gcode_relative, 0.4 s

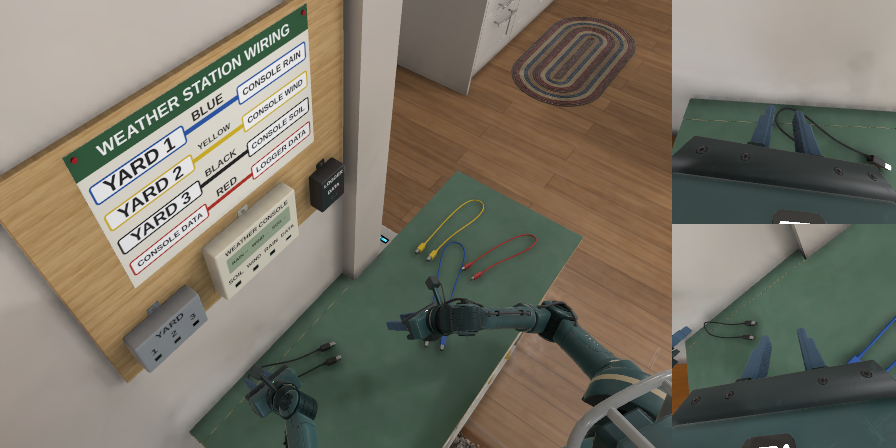R 545 -168 116, 69 10 -72, -19 -93 -31, 37. L 727 146 83, 77 -9 -63, -15 -99 -4, 26. Base. Camera 257 415 1304, 39 -48 -79, -78 -63 -1

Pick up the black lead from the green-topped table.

T1 G91 G1 X28.2 Y63.6 Z-5.1 A-14.0 B-7.0 C3.8 S37.5
T2 G91 G1 X19.8 Y9.6 Z-20.7 A-1.8 B-3.0 C2.9 S26.4
